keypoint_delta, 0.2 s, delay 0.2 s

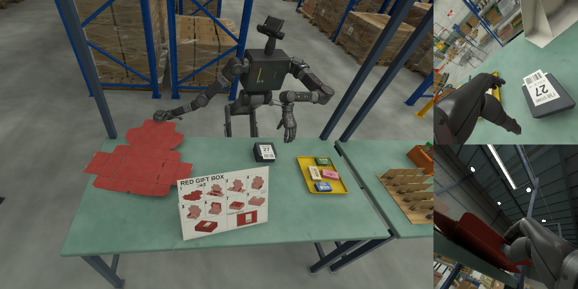R -307 978 1138, -24 9 -97, -3 -100 -9, 0, tips 17 43 122, 20 55 125, 4 55 124, -12 55 122, -28 54 109. L 471 834 941, 0 100 0, -21 0 98, 96, tips 15 12 123, 21 -106 124, 4 -106 125, -13 -107 122, -28 -104 102. Base. Camera 1014, 7 71 70, 100 -9 0

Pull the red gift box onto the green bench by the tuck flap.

R522505476480499506480499506t502531482i499477488m501489494r500497499l500500500 B500500500
